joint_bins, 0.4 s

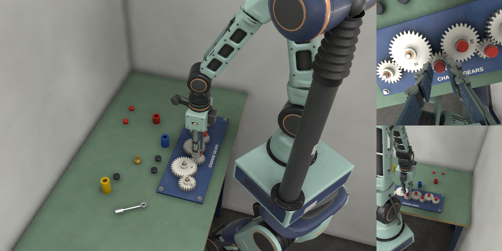R joints -23 8 18 142 -5 30 7, 249 182 72, -1 0 -100, 61 -79 0, 26. Torso joints 363. Camera -399 715 992, 57 -43 -70, -59 -81 2

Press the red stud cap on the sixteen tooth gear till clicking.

127 124 128 130 127 129 131 0 128
